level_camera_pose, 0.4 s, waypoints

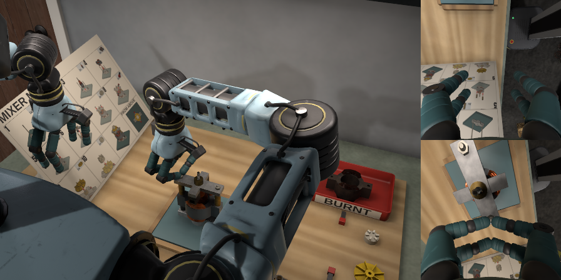R -88 636 650, 0 100 0, -66 0 -75, 1, tips 19 -8 109, 19 8 109, -19 6 107, -19 -6 107. L -314 565 654, 1 100 0, -39 1 -92, 74, tips 18 45 131, 19 -45 131, -19 -45 131, -19 45 131. Base. Camera 780, -1 64 77, 100 1 0
R478659413500600500434500425001t500500500i500500500m500500500r500500500 L421641413501600500461501408074t500500500i500500500m500500500r500500500 B500500500

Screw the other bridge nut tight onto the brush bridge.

R481659414500600500400500495001t500507495i500489492m500493495r500508494 L421641413501600500461501408075
